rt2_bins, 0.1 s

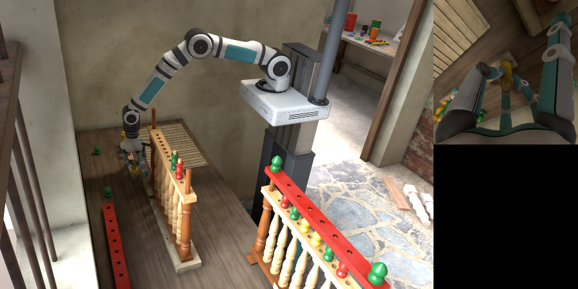R 675 -86 64, 0 0 -100, 100 1 0, 15, tips 0 -15 145, 102 -33 139, 10 13 146, -9 13 146, -101 -33 139. Base. Camera 890 1251 1004, -36 -77 -52, -92 38 7

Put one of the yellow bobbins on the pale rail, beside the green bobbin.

0 128 128 132 128 128 128 254 128 128 128 128 128 128 128 128 128 128 128 128 129 128 128 128 128 128
